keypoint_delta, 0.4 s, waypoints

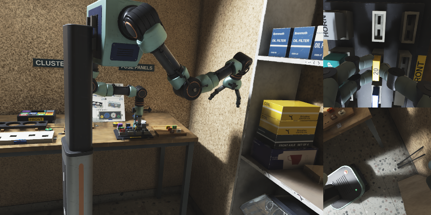R 348 245 1238, -12 90 42, 99 15 -4, 126, tips 0 -75 146, 12 74 147, -12 74 147. L -118 507 1487, -3 100 9, 29 9 -95, 2, tips 0 9 143, 12 -11 145, -12 -10 146. Base. Camera 561, 2 24 97, 100 -7 0

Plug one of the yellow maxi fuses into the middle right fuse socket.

R500500501 L500499501502500493498499505t500503500i500496500m500496500 B500500500
